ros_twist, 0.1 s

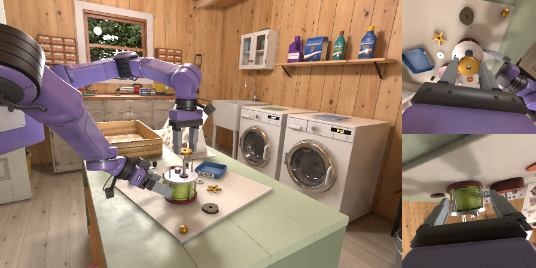R 482 195 60, 66 49 -56, -60 80 0, 94. L 553 208 183, 0 -1 -100, -70 -71 0, 48. Base. Camera 651 -466 394, -7 97 -23, 100 8 4

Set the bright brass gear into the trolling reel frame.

right_twist: {linear: {x: 0.011, y: 0.014, z: -0.009}, angular: {x: 0.00, y: 0.00, z: 0.00}}
right_gripper: {position: 0.094}
left_twist: {linear: {x: 0.000, y: 0.000, z: 0.000}, angular: {x: 0.00, y: 0.00, z: 0.00}}
left_gripper: {position: 0.038}
cmd_vel: {linear: {x: 0.000, y: 0.000}, angular: {z: 0.00}}
